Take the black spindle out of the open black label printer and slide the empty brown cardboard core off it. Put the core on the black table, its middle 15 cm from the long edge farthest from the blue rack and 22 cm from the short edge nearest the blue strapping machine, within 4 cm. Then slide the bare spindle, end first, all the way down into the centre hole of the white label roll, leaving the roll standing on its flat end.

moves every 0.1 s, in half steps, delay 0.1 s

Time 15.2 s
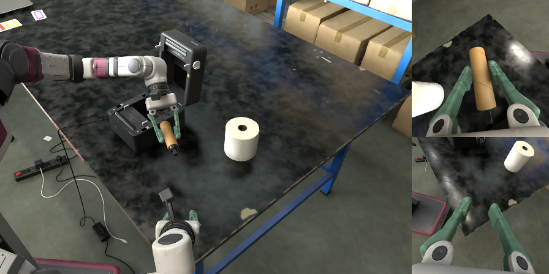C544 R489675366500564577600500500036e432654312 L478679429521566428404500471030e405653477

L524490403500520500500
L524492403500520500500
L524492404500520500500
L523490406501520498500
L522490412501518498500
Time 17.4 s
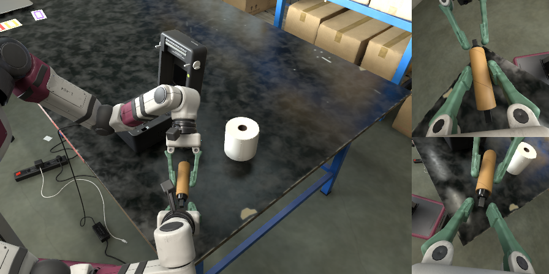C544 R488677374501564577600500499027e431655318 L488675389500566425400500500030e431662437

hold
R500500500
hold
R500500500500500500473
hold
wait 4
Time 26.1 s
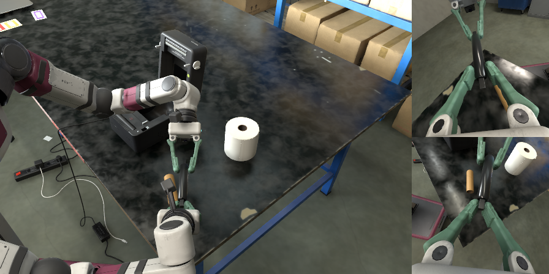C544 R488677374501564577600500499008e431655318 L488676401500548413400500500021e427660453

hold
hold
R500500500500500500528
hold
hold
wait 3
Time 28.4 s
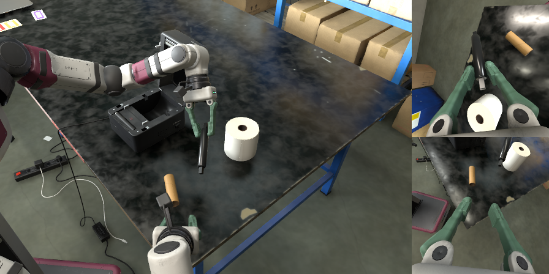C544 R488670359501564577600500499036e432653307 L505667430516578439412539526021e438644459

L545476531539514475500
L545474531541514476500
L542474528541514476500
L538474526542514479500
L537476525543514481500
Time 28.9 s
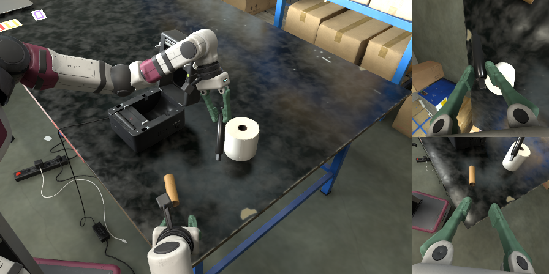C544 R488670359501564577600500499036e432653307 L517661439529590468427543553021e446638450

L533478523543516481500
L531482522544518484500
L529484522545520487500
L526486520544520489500
L521492517543520490500
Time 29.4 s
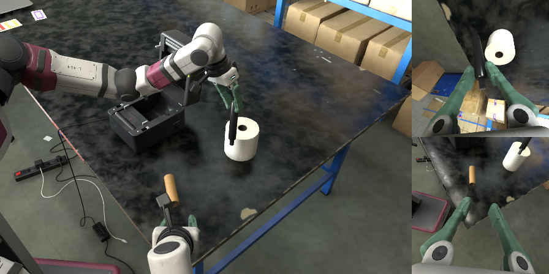C544 R488670359501564577600500499036e432653307 L525655446539592499444525579021e451636440

L518498513541520494500
L515504510534518495500
L508508506523512498500
L503508504513506500500
L502504501
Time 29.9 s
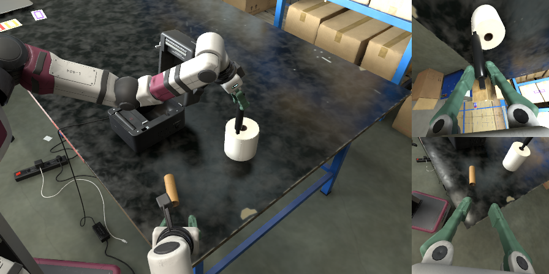C544 R488670359501564577600500499036e432653307 L529656449544587520457501590021e452637434

hold
hold
hold
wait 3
L503502508501500498500
L507506517
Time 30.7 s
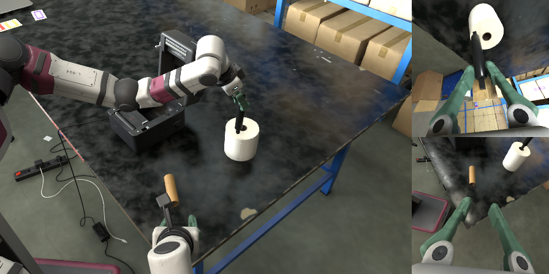C544 R488670359501564577600500499036e432653307 L530656450545587521458500591021e451638434

L513512531
L519516543499500497500
L517520542
L513524531502500496500
L507522517
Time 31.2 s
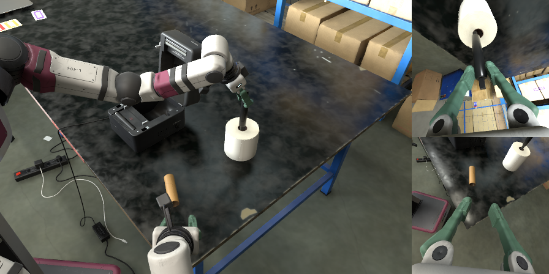C544 R488670359501564577600500499036e432653307 L534662460546586521458501591021e452635438

L502522505
L500520500
L498520499
L500514500
L500508500
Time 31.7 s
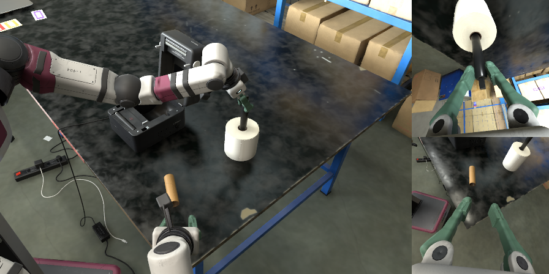C544 R488670359501564577600500499036e432653307 L534667460547586522458500591021e451637438

hold
hold
hold
L500506500
L500514500
L500526500
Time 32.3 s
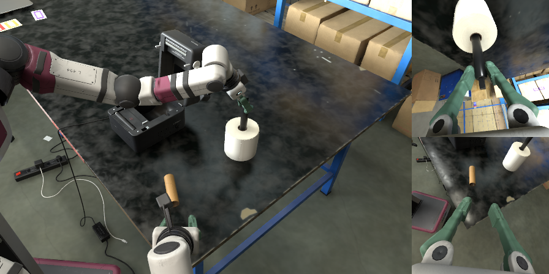C544 R488670359501564577600500499036e432653307 L534668460547586522458500591021e451638438

L498536499
L498544499
L500546500
L500548500
L500546500
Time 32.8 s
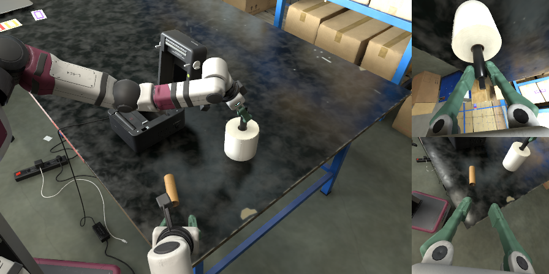C544 R488670359501564577600500499036e432653307 L534680460546586522458500591021e449641436

L498534499
L498522499
L500512500
L500506500
hold
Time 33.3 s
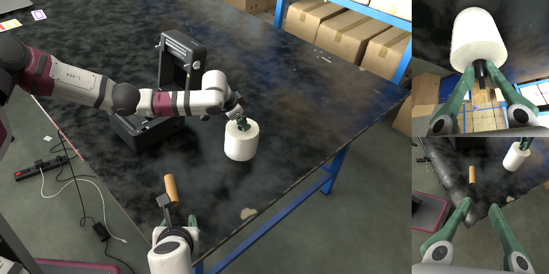C544 R488670359501564577600500499036e432653307 L534687460547586522458500591021e449642435

hold
hold
L500504500499500502523
hold
hold
hold
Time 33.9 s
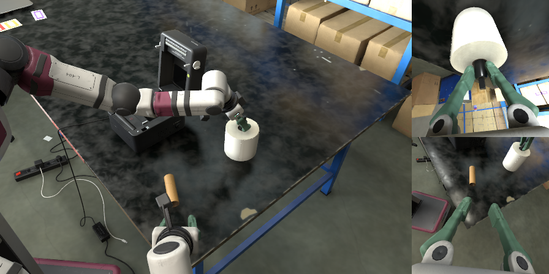C544 R488670359501564577600500499036e432653307 L534687460547586522458500591021e449642435

hold
hold
hold
hold
L498494499
